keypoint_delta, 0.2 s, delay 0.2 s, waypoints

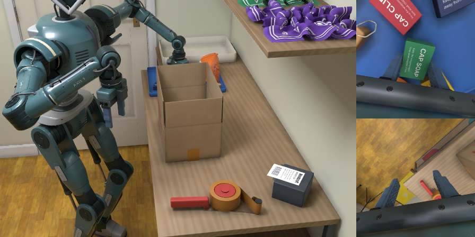R -212 699 1141, 1 100 0, 37 0 93, 70. L -11 1002 2028, -1 100 0, -67 -1 74, 50. Base. Camera 1828, -1 53 85, 100 1 0

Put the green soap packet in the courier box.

R500500500500500500500500500 L504443480504500499498500506 B500500500
